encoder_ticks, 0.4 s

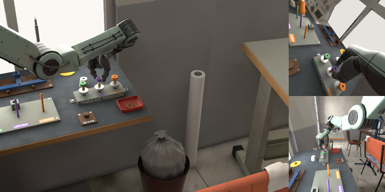R joints 43 38 57 37 -103 -99, 577 -308 873, 0 0 -100, 47 88 0, 8, tips 19 38 148, 21 76 150, 8 54 76, -14 52 67. Torso joints 692. Camera -969 -651 1916, 81 9 -58, 12 -99 1
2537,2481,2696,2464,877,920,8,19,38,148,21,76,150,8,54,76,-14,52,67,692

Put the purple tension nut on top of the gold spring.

2536,2482,2684,2462,887,915,0,20,47,146,22,67,148,8,54,76,-14,51,68,692
